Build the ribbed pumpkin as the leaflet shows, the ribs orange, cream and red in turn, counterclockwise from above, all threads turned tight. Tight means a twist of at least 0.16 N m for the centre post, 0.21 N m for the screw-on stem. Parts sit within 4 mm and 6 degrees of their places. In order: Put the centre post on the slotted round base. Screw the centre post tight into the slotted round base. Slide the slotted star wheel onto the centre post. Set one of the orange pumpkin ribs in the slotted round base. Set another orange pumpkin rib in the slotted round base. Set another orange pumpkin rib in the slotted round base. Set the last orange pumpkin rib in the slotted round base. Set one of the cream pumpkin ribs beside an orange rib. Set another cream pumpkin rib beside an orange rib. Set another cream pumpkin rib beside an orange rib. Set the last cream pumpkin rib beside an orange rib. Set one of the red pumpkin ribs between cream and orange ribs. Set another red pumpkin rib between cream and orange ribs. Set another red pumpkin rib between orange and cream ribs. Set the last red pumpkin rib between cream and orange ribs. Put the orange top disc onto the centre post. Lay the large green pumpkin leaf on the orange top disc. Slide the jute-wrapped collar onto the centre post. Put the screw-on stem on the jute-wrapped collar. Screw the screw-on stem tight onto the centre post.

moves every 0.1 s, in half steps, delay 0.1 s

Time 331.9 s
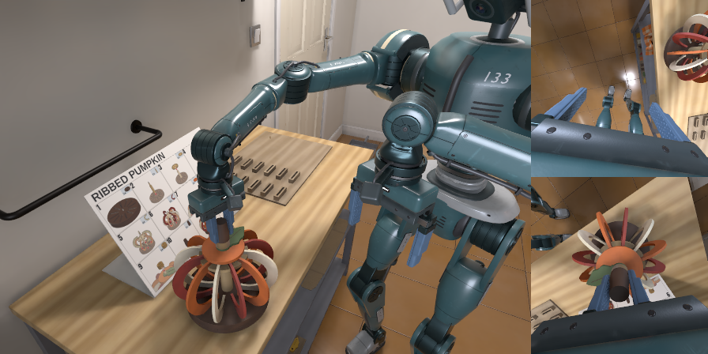C533 R473629393500600500429500430030e514564455 L547601357500600500442500581110e614561327

hold
hold
hold
hold
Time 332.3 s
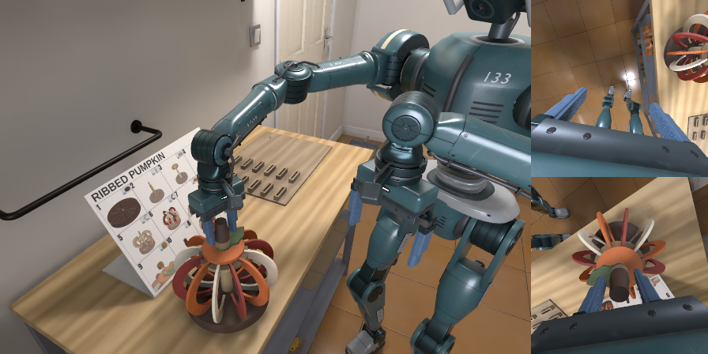C533 R473629393500600500429500429054e514564455 L547601357500600500442500581110e614561327

hold
hold
R500488500
R500470500
R500446500
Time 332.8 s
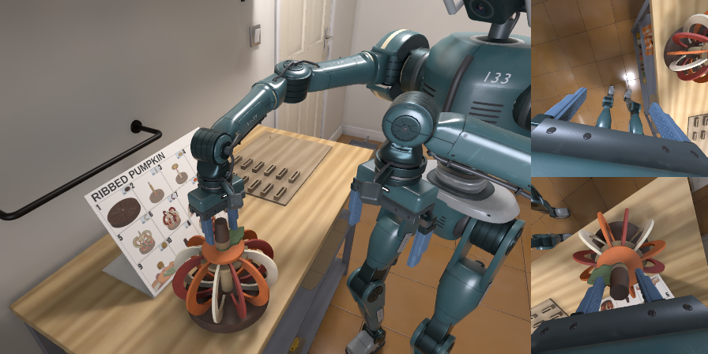C533 R473626393500600500429500429054e514563455 L547601357500600500442500581110e614561327

R500430500
R510426502
R523432506
R550450514
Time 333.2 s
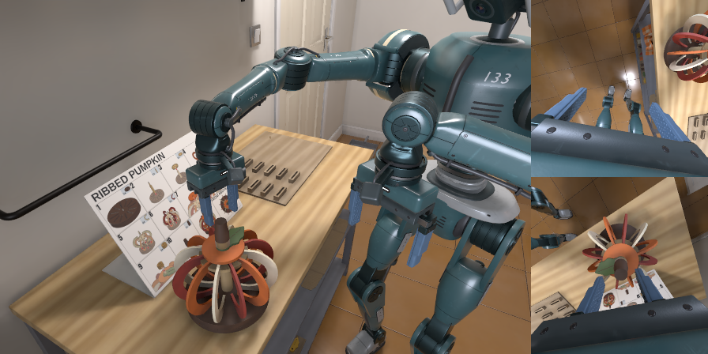C533 R475611394500600499429500429054e513555459 L547601357500600500442500581110e614561327

R579470522
R595482526
R599486527
R584490522
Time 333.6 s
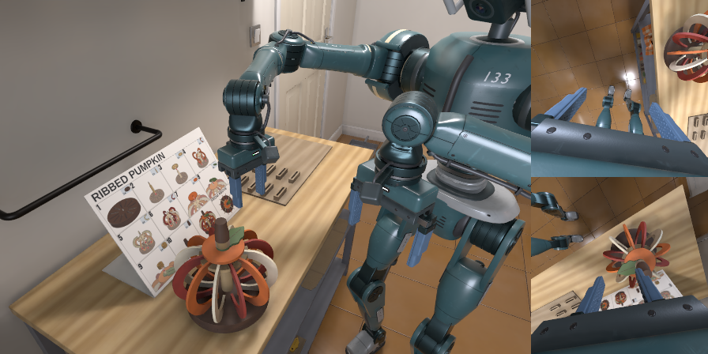C533 R494606398499600499429499429054e510549472 L547601357500600500442500581110e614561327

R558494517
R531498509
hold
hold
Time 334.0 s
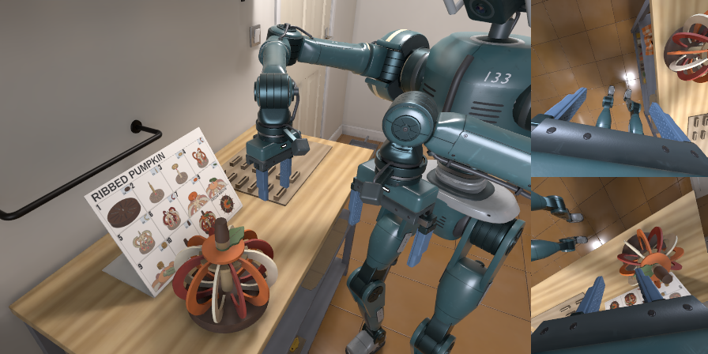C533 R502605401500600499429499429054e509547476 L547601357500600500442500581110e614561327

hold
hold
hold
hold
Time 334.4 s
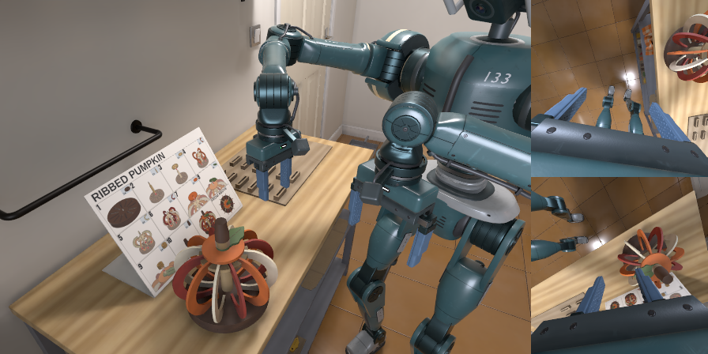C533 R502605401500600499429500429054e509547475 L547601357500600500442500581110e614561327

hold
hold
hold
hold
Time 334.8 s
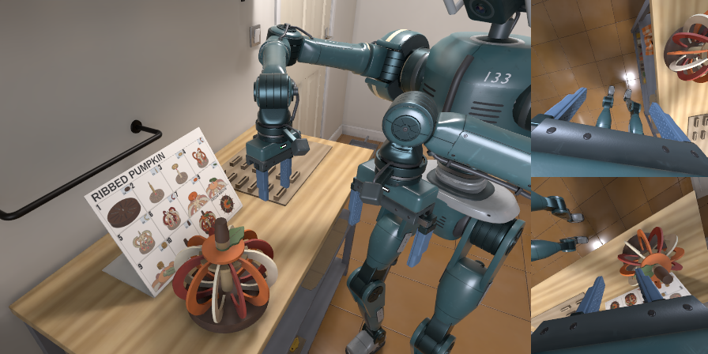C533 R502605401500600499429500429054e509547475 L547601357500600500442500581110e614561327

done
